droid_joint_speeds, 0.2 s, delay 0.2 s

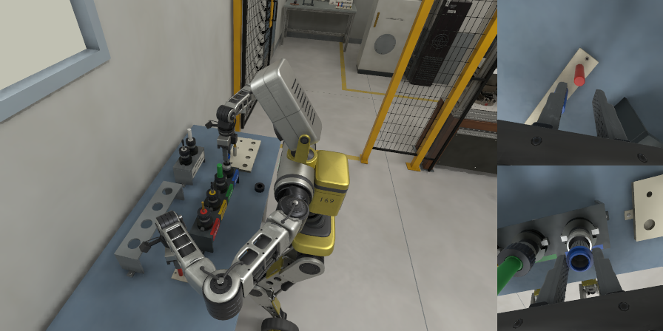R joints 115 47 -102 122 -72 86 -106, 353 -156 214, 0 1 -100, -2 -100 -1, 32. L joints 96 68 -104 111 -90 82 -114, 399 311 104, -1 0 -100, 39 -92 0, 34. Torso joints 392. Base. Camera 84 749 980, 14 -74 -66, -98 -21 3

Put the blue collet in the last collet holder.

[0.00, 0.00, 0.00, 0.00, 0.00, 0.00, 0.00, 0.81, 0.00, 0.00, 0.00, 0.00, 0.00, 0.00, 0.00, 0.69, 0.000, 0.000, 0.000, 0.00]
